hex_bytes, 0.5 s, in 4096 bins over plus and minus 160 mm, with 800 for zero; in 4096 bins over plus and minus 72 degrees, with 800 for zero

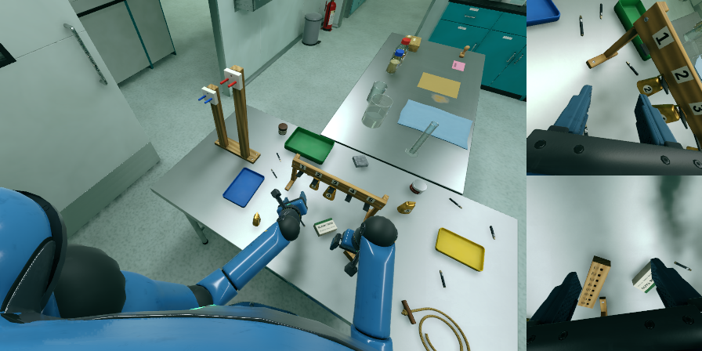R 276 739 221, 1 100 8, -91 -2 42, 94. L 124 774 438, 23 58 78, 86 -49 11, 59. Base. Camera 900, 0 82 58, 100 0 0

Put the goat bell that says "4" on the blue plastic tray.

8008008008008008000005DAB509026B5852B895F5800800800
